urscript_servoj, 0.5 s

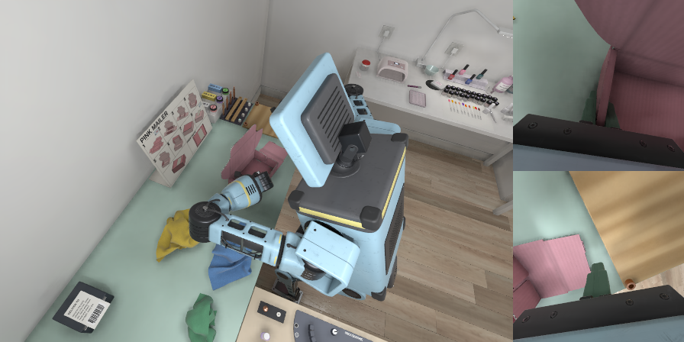R joints 102 67 -83 117 78 -89 52, 436 -344 58, -1 -7 -100, -3 -100 7, 0. L joints 115 17 -113 119 44 -80 111, 451 31 19, 51 -2 -86, -3 -100 1, 9. Torso joints 385. Base. Camera 145 529 1037, 24 -51 -82, -85 -52 8
servoj([1.7748, 1.1658, -1.4424, 2.0443, 1.3666, -1.5585, 0.9114]) # right
rq_move(255) # right
servoj([2.0087, 0.2937, -1.9686, 2.0741, 0.7766, -1.3953, 1.9417]) # left
rq_move(234) # left
set_torso([0.385])
set_base([0.000, 0.000, 0.0000])

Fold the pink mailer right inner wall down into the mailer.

servoj([1.7352, 1.1495, -1.5182, 2.0275, 1.2986, -1.4661, 0.9150]) # right
servoj([1.9906, 0.2863, -1.9939, 2.0661, 0.7196, -1.4013, 1.9691]) # left
rq_move(240) # left
set_base([0.000, 0.000, 0.0002])
